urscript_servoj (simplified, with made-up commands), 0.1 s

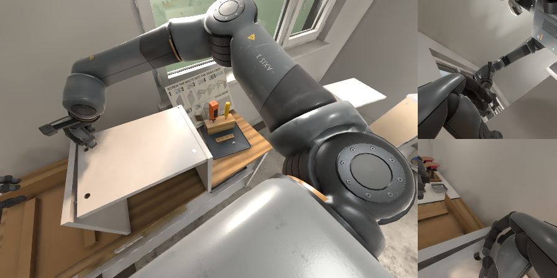R joints 102 35 -96 82 -88 37 -131, 555 151 1122, -11 21 -97, 88 47 0, 2, tips 17 32 107, 25 56 109, 6 45 63, -14 43 57. L joints 42 79 -79 67 15 98 53, 492 335 1116, 3 -86 -50, -1 50 -86, 49, tips 17 -14 123, 27 -80 125, 6 -80 124, -13 -40 67. Torso joints 767. Base. Head -33 54. Camera 112 -39 1518, 50 -32 -80, -54 -84 0
right: servoj([1.7836, 0.6038, -1.6813, 1.4268, -1.5328, 0.6513, -2.2805])
right: rq_move(250)
right: set_thumb([0.017, 0.032, 0.107])
right: set_index([0.025, 0.056, 0.109])
right: set_middle([0.006, 0.045, 0.063])
right: set_ring([-0.014, 0.043, 0.057])
left: servoj([0.7285, 1.3776, -1.3757, 1.1764, 0.2558, 1.7130, 0.9181])
left: rq_move(124)
left: set_thumb([0.017, -0.014, 0.123])
left: set_index([0.027, -0.080, 0.125])
left: set_middle([0.006, -0.080, 0.124])
left: set_ring([-0.013, -0.040, 0.067])
set_torso([0.767])
set_base([0.000, 0.000, 0.0000])
set_head([-0.5679, 0.9339])

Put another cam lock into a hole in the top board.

right: servoj([1.7719, 0.5785, -1.6847, 1.4099, -1.5433, 0.6389, -2.2783])
right: rq_move(255)
right: set_thumb([0.019, 0.039, 0.104])
right: set_index([0.025, 0.050, 0.106])
right: set_middle([0.006, 0.045, 0.064])
right: set_ring([-0.013, 0.042, 0.057])
left: servoj([0.7285, 1.3790, -1.3754, 1.1792, 0.2557, 1.7112, 0.9180])
left: rq_move(123)
left: set_index([0.026, -0.080, 0.125])
left: set_middle([0.006, -0.079, 0.124])
set_base([0.000, 0.000, -0.0002])
